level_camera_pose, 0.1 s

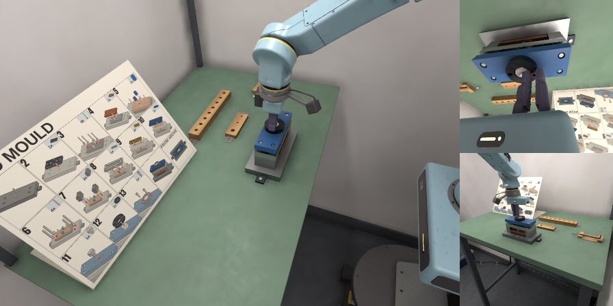R 78 446 528, -1 100 0, -32 0 -95, 8. Camera 570, -5 71 70, 100 6 0
R519611382499600500468500405008

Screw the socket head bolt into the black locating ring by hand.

R519611382500600500428500431007
